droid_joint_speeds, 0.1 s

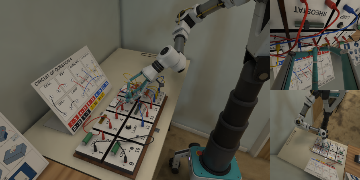R joints 50 34 -99 109 -3 -59 51, 573 26 115, 68 28 -68, 34 70 63, 20, tips 0 -2 197, 23 13 199, 18 -10 178. Torso joints 517. Base. Camera 444 753 711, 9 -79 -60, -99 -12 0

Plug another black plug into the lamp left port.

[0.34, 0.48, 0.07, 0.58, 0.88, -0.17, -0.34, 0.89, 0.000, 0.000, 0.000, 0.000, 0.000, 0.000, 0.000, 0.000, 0.000, 0.000, 0.000, 0.000, 0.00]
